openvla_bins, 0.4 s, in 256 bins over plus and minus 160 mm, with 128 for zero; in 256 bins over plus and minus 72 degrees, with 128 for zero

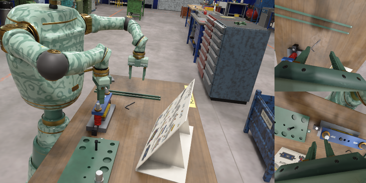R -165 36 1078, -7 90 42, -40 -41 82, 26. L -3 -82 1381, -8 91 40, 99 12 -6, 66. Base. Camera 663, 9 -91 -42

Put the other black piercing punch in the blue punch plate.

130 181 74 128 127 129 61 128 128 128 128 128 128 152 128 128 128
